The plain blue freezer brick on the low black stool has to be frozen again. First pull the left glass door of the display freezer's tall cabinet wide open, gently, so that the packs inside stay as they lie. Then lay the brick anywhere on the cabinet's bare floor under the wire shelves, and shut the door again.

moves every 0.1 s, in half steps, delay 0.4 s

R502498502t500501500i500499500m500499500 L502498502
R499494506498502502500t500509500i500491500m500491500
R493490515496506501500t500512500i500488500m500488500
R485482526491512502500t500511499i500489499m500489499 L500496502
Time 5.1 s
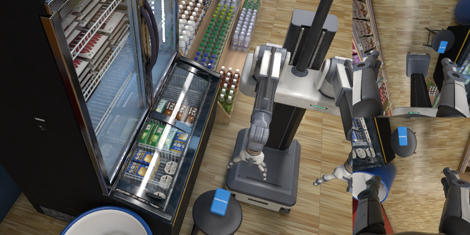C550 R574796423500600501595500470126t500425646i512574647m488574647e581739447 L654787397500600500405500530126t500575645i512426647m488426647e662731421

R477474536487518506500t500508499i500490499m500490499
R470466549482524509500t500506500i500489500m500489500
R465462558482530509500t500506500i500488500m500488500
R462460562482532509500t500506500i500488500m500488500
R459458564482534511500t500507500i500488500m500488500
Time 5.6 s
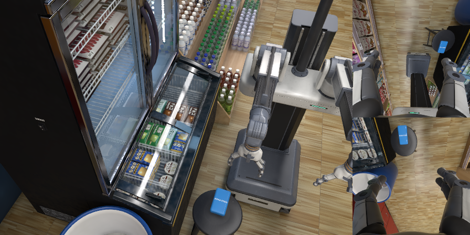C550 R571793427498600495593500463103t500439645i512559647m488559647e580737454 L654787396500600500405500530126t500575645i512426647m488426647e662731420

R459458564483532513500t500508500i500488500m500488500
R459458564485532513500t500509500i500488500m500488500
R462458562485532513500t500509500i500489500m500489500
R462458562487534516500t500509500i500495500m500495500
R462458562487534516500t500509500i500496500m500496500
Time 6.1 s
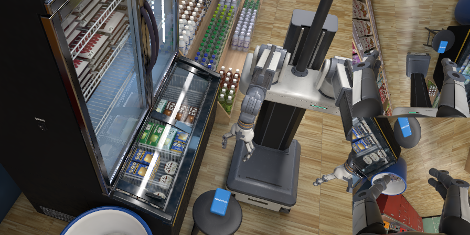C550 R561783442486597481579500438075t500449646i512541647m488541647e579731476 L654787396500600500405500530126t500575645i512426647m488426647e662731420

R462458562488534518500t500511500
R462458562488532518500t500503499i500495499m500495499
R462458562490532519500t500512498i500488498m500488498
R460460562492534519500t500503500i500498500m500498500
R460460560492534519500t500512498i500494499m500494499
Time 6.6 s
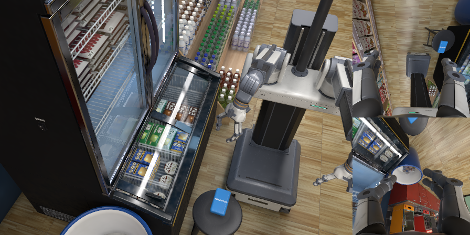C550 R550773457466591477557500418051t500463646i512531647m488531647e580727493 L654787396500600500405500530126t500575645i512426647m488426647e662731420

R462458560492532519500t500499501i500506501m500506501
R462458560494532521500
R462460560496534522500t500495501
R460460560498534520500
R460458560498534520500
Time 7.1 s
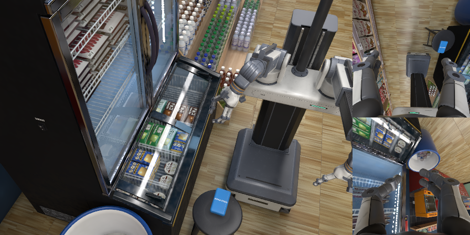C550 R539762472446582482531499405033t500474644i512524646m488524646e582724504 L654787396500600500405500530126t500575645i512426647m488426647e662731420

R460458560500534522500
R460460560502534523500
R460460560502532521500
R460460560502532521500
R461458558504534521500
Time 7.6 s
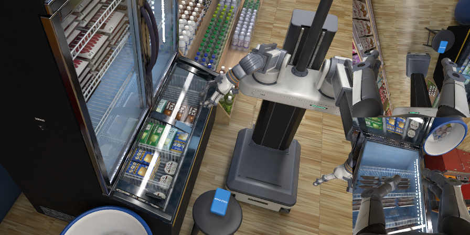C550 R526751489427569501498500400044t500469645i512530646m488530646e582722508 L654787397500600500405500530126t500575645i512426647m488426647e662731420

R461460558506534520500
R459460557506534520500
R458460559508534520500
R460458560508534520500
R461460558511532518500
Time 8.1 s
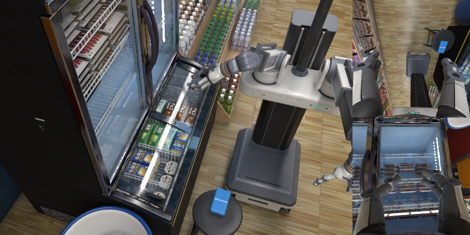C550 R515740505420555526469500405044t500469645i512530646m488530646e577720508 L654787397500600500405500530126t500575645i512426647m488426647e662731420

R459460557511532518500
R459460557513534519500
R458460559513534517500
R458460559513532515500
R456460559515532515500
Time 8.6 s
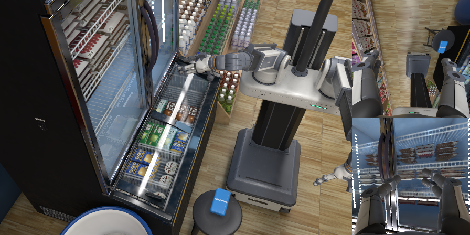C550 R505731518423540550445500416044t500469645i512530646m488530646e566719506 L654787397500600500405500530126t500575645i512426647m488426647e662731420

R458458559515534515500
R458460559516534513500
R456460559518532512500
R456460559518532512500
R458460559519532510500
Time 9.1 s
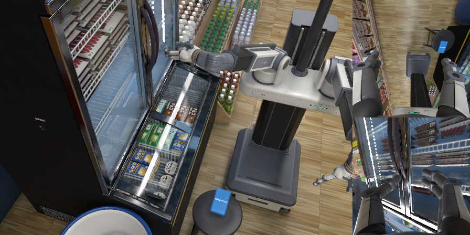C550 R494721534438522575423500437044t500469645i512530646m488530646e548718504 L654787397500600500405500530126t500575645i512426647m488426647e662731420

R458460559519532510500
R464464552517528507500
R469470543515524505500
R480478533511516504500
R488486520506510503500
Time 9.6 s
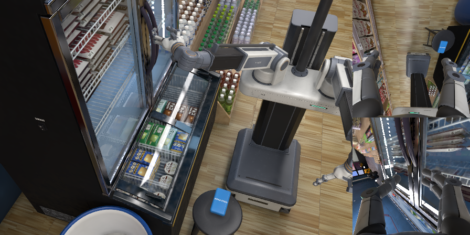C550 R483710549462504592408500462044t500469645i512530646m488530646e525717507 L654787397500600500405500530126t500575645i512426647m488426647e662731420

R496490511
R499494504502502500500
hold
hold
R504498503
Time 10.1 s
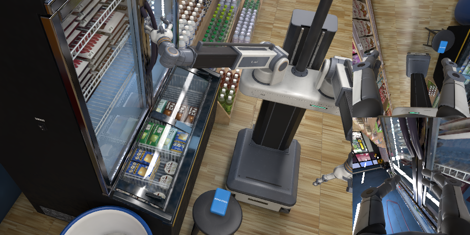C550 R477705556475495597403500475044t500469645i512530646m488530646e513717510 L654787397500600500405500530126t500575645i512426647m488426647e662731420

hold
hold
R503496505
R505496505
hold
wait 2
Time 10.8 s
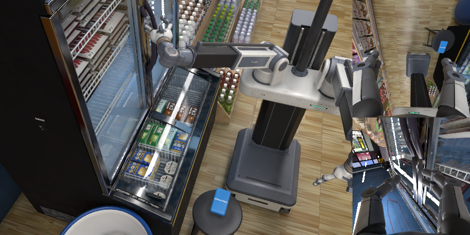C550 R477705556475494597403500475044t500469645i512530646m488530646e513718510 L654787397500600500405500530126t500575645i512426647m488426647e662731420

L502500502
R502506502e500508500 L502506502e500510500
R502518502e500520500 L502518502e500520500
R502530500e500532500 L502530502e500532500
R502538500e500540500 L502540500e500542500
R502550502e502552500 L502550500e500552500
R502552502e502552500 L502550500e500552500
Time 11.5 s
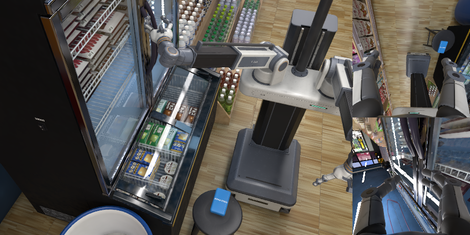C550 R478708557475494597403500475044t500469645i512530646m488530646e513720511 L654789397500600500405500530126t500575645i512426647m488426647e662733421

R504546503e502548500 L502544502e500548502
R504544503e500546500 L502544502e500548502
R502542502e500544500 L502542502e500546500
R502546502e500546500 L502546502e502550500
R502542502e500544500 L502542502e500544502
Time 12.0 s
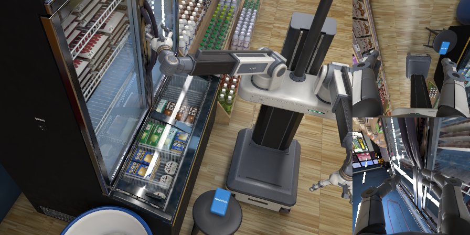C550 R477719557475494597403500475044t500469645i512530646m488530646e513732511 L654800397500600500405500530126t500575645i512426647m488426647e662745420

R502540502e500542500 L502540500e500544500
R502542502e500544500 L502542500e500546500
R504544501e500546500 L502544502e502548500
R504542501e500544500 L502542502e500546502
R502540502e500542500 L502540502e500544500
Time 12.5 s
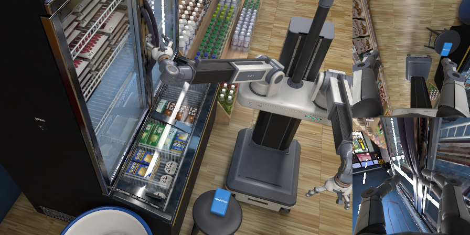C550 R478731557475494597403500475044t500469645i512530646m488530646e513744511 L654812397500600500405500530126t500575645i512426647m488426647e662757421

R502540502e500542500 L502540500e500544500
R502540502e500542500 L502540500e500544500
R502542502e500544500 L502542500e500546500
R502538502e500542500 L502540502e500542502
R502530502e500534500 L502530502e500534500
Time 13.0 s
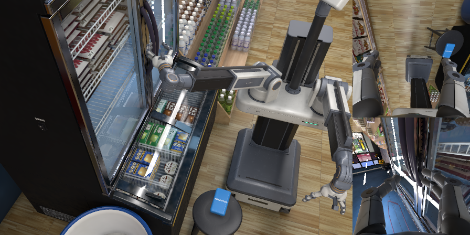C550 R478744557475494597403500475044t500469645i512530646m488530646e513756511 L654825397500600500405500530126t500575645i512426647m488426647e662769421

R502518500 L502518502
Re500508500 Le500510500
hold
hold
hold
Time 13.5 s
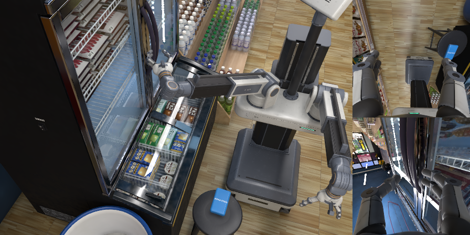C550 R478753557475494597403500475044t500469645i512530646m488530646e513765511 L654834397500600500405500530126t500575645i512426647m488426647e662778421

hold
R499500514
R496498530
R492498551
R490496563
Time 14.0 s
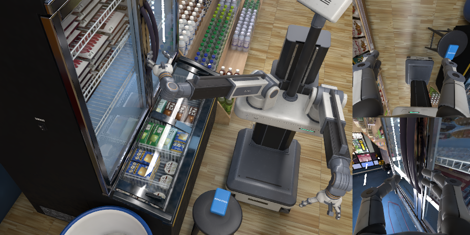C550 R477753557475494597403500475044t500469645i512530646m488530646e513765511 L654834397500600500405500530126t500575645i512426647m488426647e662779420

R487496567
R488496563
R489496559
R492496553
R491496549
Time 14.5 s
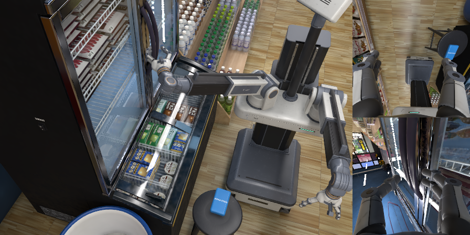C550 R475753569475494597403500475044t500469645i512530646m488530646e511765521 L654834397500600500405500530126t500575645i512426647m488426647e662779420

R491496547
R495496536
R498496522
R500498510
hold
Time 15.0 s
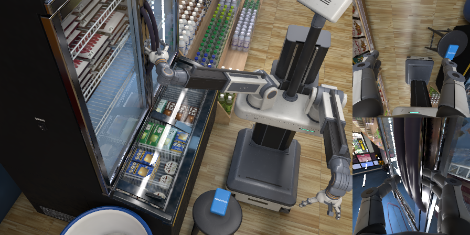C550 R471752582475494597403500475044t500469645i512530646m488530646e509765532 L654834397500600500405500530126t500575645i512426647m488426647e662779420

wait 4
R502496500
hold
hold
hold
R499498506t500508500i500492500m500492500
R496498509t500512500i500488500m500488500
R501498506498494500500t500508500i500492500m500492500
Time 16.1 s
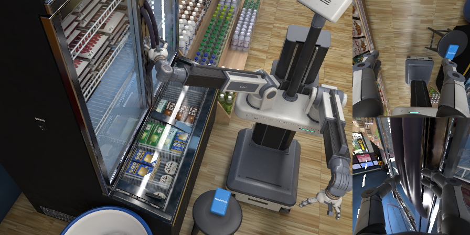C550 R471752585475494597403500475044t500469645i512530646m488530646e508765535 L654834397500600500405500530126t500575645i512426647m488426647e662779420

R508498500498488500500t500507498i500494498m500494498
R515496497500486500500t500517494i500487496m500487496
R522498494500486500500t500525489i500481493m500481493
R530496489500486500500i500483494m500482493
R541496485500486500500t500489505i500504502m500502501
R553496476500488500500t500484507i500505503m500502502
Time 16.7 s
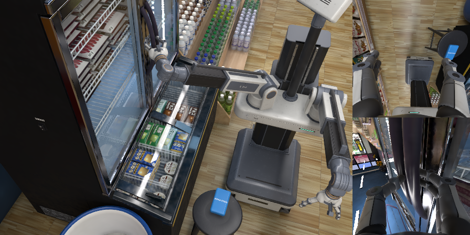C550 R471752585470495595405500470021t500481644i512519646m488519646e512765536 L654834397500600500405500530126t500575645i512426647m488426647e662779420

R561496471500486502500t500483507
R565496468500486502500t500494502i500501501 L502498500
R570496462500486500500t500501499m500496499
R575498457500486500500i500499499
R581498450500486500500i500498499m500497499 L502498500
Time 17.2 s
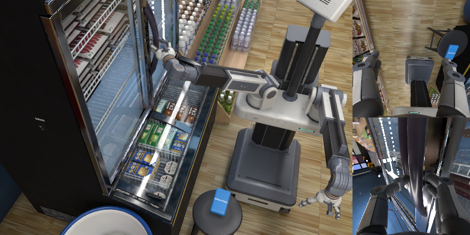C550 R479752583459495591409500459021t500482645i512519647m488521648e527766536 L654834397500600500405500530126t500575645i512426647m488426647e662779420

R581498446500488500500t500501500m500496499
R580498444500488500500
R578498442500488500500m500497498
R577496439500488500500
R573498437500488500500
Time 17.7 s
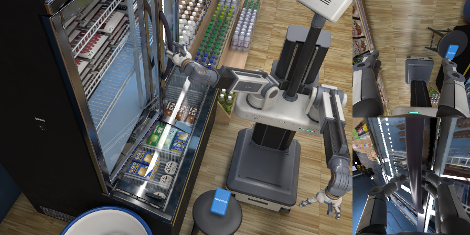C550 R497752571448495585415500448021t500481645i512518647m488519648e550767530 L654834397500600500405500530126t500575645i512426647m488426647e662779420

R570498434500488502500
R568498431500488502500
R564498429500488500500
R562498428500488500500m500500501
R561498426500488500500
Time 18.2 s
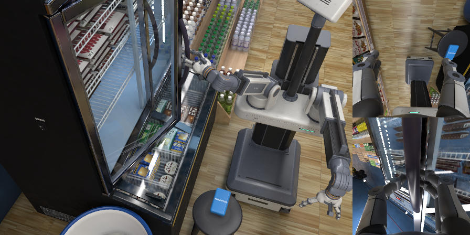C550 R517752555438496578422500438019t500481646i512518647m488516646e571769522 L654834397500600500405500530126t500575645i512426647m488426647e662779420

R557498423500488500500
R554498421500488500500
R552498420500488500500
R548498418500488500500m500500499
R545496415500488500500t500504499m500501500
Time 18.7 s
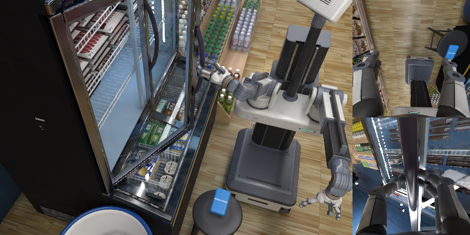C550 R533752535429495571429500429020t500481646i512518647m488518647e588769510 L654834397500600500405500530126t500575645i512426647m488426647e662779420

R541498412500488500500m500501500 L500498502
R538498409500488500500t500507498
R534498409500488500500t500508498
R528498408500488500500t500510497
R522498404502488500500t500512497
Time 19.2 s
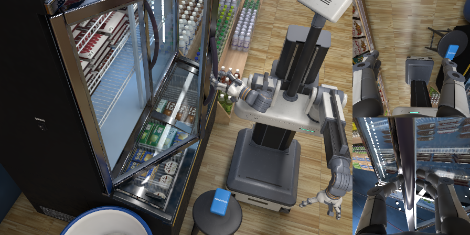C550 R547752514422495563437500422024t500477647i512518647m488517647e601768496 L654834397500600500405500530126t500575645i512426647m488426647e662779420

R518498404502488500500t500513496
R517498401500488500500t500514496
R516498403498488500500t500511497
R518496408500490500500t500504499
R516496416500490500500t500496502
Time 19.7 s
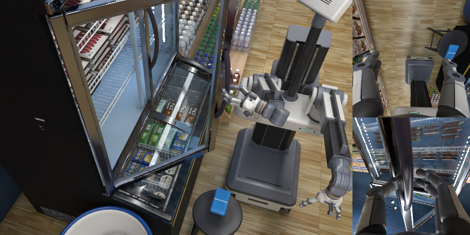C550 R556752490416495555445500416024t500477647i512518647m488517647e610767478 L654834397500600500405500530126t500575645i512426647m488426647e662779421

R512498425500490500500t500493502
R508498438500492500500
R505498452500492500500t500496501
R503496464500492500500
R503498476500494500500
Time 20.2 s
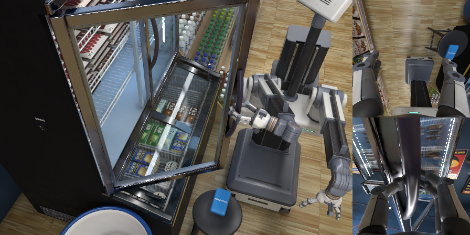C550 R561752466412495547453500412014t500487644i512518647m488517647e615765459 L654834397500600500405500530126t500575645i512426647m488426647e662779421

R500498488500496500500
hold
R502496502
hold
hold
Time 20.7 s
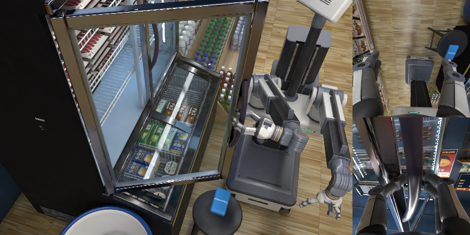C550 R562752455409495542458500409019t500482646i512518647m488517647e617765453 L654834397500600500405500530126t500575645i512426647m488426647e662779421

hold
R499498504
R497498506
hold
hold
hold
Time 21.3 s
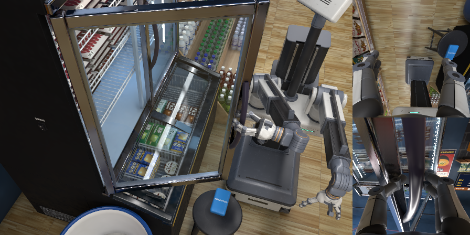C550 R562752454409495541459500409019t500482646i512518647m488517647e617765453 L654834397500600500405500530126t500575645i512426647m488426647e662779421

R502496478500486500500t500495500i500503500m500504500
R503496452500474500500t500485500i500512500m500512500
R506498434500468500500t500479500i500520500m500520500
R506498428500466500500t500476500i500525500m500525500
R509498418500466500500t500473498i500527499m500527499
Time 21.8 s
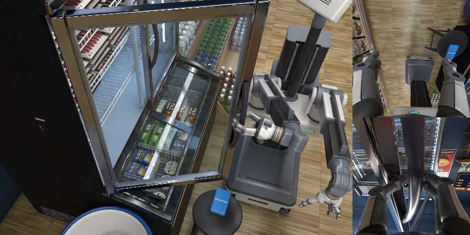C550 R562752453408495538462500408021t500481646i512518647m488518647e618765454 L654834397500600500405500530126t500575645i512426647m488426647e662779421

R510498412500468500500t500467496i500528499m500528499
R512498407500468500500t500462493i500523500m500527500
R510498406500468500500t500475496i500518500m500520500
R510496406500468500500t500492500i500511500m500512500
R509496408500470500500i500507500
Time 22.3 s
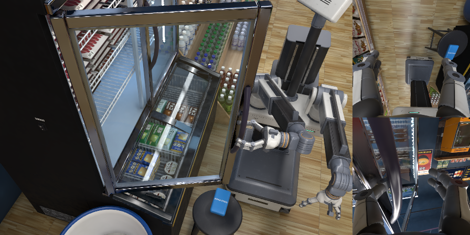C550 R564752430400495508492500400106t500434644i512557647m488557647e623764450 L654834397500600500405500530126t500575645i512426647m488426647e662779421

R504496415500470500500t500510505
R498498424500470500500t500510505
R496498436500472500500t500507504
R495496442500474502500
R493496450500476500500t500501501
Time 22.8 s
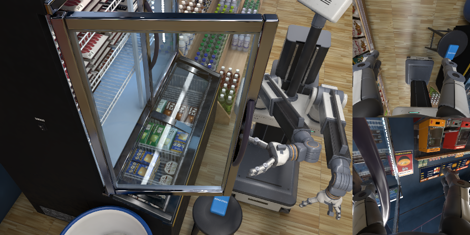C550 R566752405402495482518500402126t500420643i512574647m488574647e625764441 L654834397500600500405500530126t500575645i512426647m488426647e662779421

R494496456500478500500t500501500
R495496464500482500500
R495498473500484500500
R495498481500486500500
R498496487500490500500
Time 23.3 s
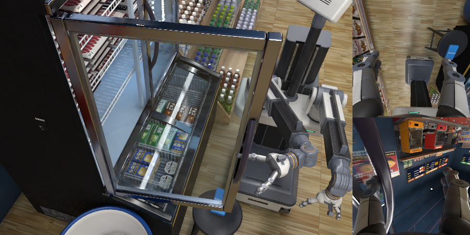C550 R565752391407495464536500407126t500425646i512574647m488574647e621764438 L654834397500600500405500530126t500575645i512426647m488426647e662779421

R500496492500494500500
R499496494500496500500
hold
hold
hold
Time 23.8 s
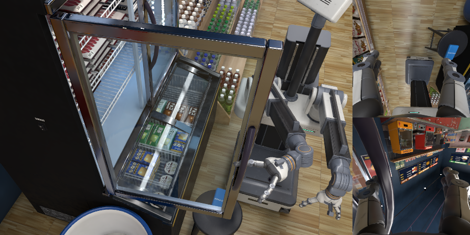C550 R564752385411495454546500411126t500424645i512574647m488574647e618763437 L654834397500600500405500530126t500575645i512426647m488426647e662779421

R516498503498496500500
R532498504498494500500
R546496505500492500500
R555496502500490500500
R561498501500488500500
R560500503500490500500
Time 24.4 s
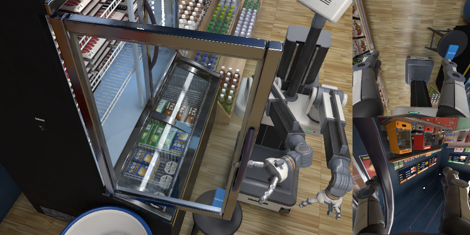C550 R566753385412495452548500412126t500424645i512574647m488574647e620764439 L654834397500600500405500530126t500575645i512426647m488426647e662779421

R561504510500488500500
R563512512502486498500
R565532521505484493500
R563554530509482487500
R551576540513482484500
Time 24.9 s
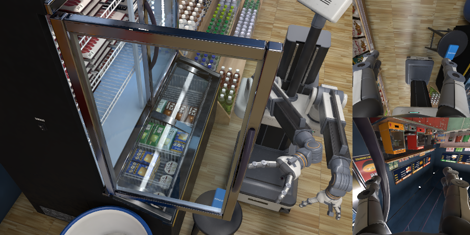C550 R581753385417495445555500417126t500425645i512574647m488574647e630764444 L654834397500600500405500530126t500575645i512426647m488426647e662779421

R532588545516482483500
R515594548518484481500
R505596548518486481500
R495596548518490481500
R491598547517490483500
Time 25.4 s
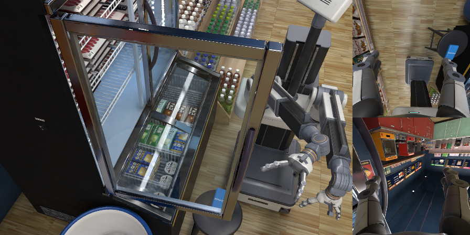C550 R596767392426507433567500426126t500425645i512574647m488574647e637772458 L654834397500600500405500530126t500575645i512426647m488426647e662779420

R487598546519490483500
R483596546519490483500
R481596545519492483500
R479596547519492483500
R481596545521492484500
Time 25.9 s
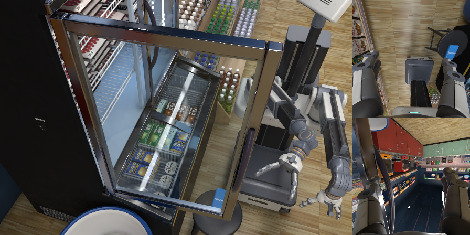C550 R596793403437529428576500434126t500425645i512574647m488574647e630784473 L654834397500600500405500530126t500575645i512426647m488426647e662779420

R479596545521492484500
R477596545521492486500
R477596545519492485500
R475596544519492485500
R475596544521492488500
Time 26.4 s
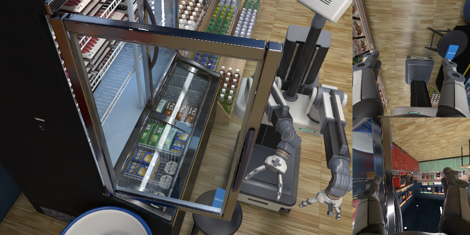C550 R591822416450551431581500441126t500425645i512574647m488574647e621796483 L654834397500600500405500530126t500575645i512426647m488426647e662779420

R475596544521492488500
R477598545521492488500
R476596542519494487500
R476596542518494489500
R475596544518492489500
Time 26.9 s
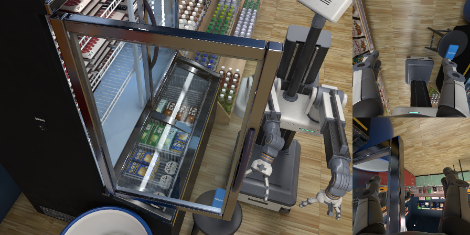C550 R585846426460567437585500447126t500425645i512574647m488574647e611809491 L654834397500600500405500530126t500575645i512426647m488426647e662779421

R475596544518492489500
R476596542518492491500
R476598542518492491500
R475598544518492491500
R473596544518494491500
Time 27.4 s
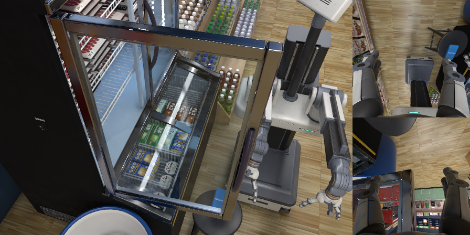C550 R579873437472580447588500453126t500425645i512574647m488574647e601823495 L654834397500600500405500530126t500575645i512426647m488426647e662779421

R475596544518494493500
R475596544516492493500
R476596542516492493500
R476590540515492495500
R481578535513494496500
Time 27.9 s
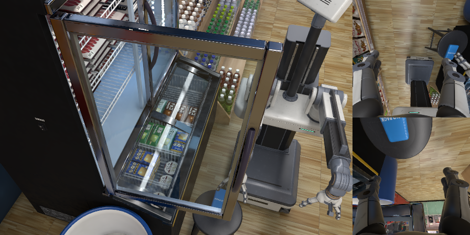C550 R573899448481589458591500459126t500425645i512574647m488574647e591839498 L654834397500600500405500530126t500575645i512426647m488426647e662779421

R485560528511496496500
R490540520
R493522513504498499500
R499508506
R500500502
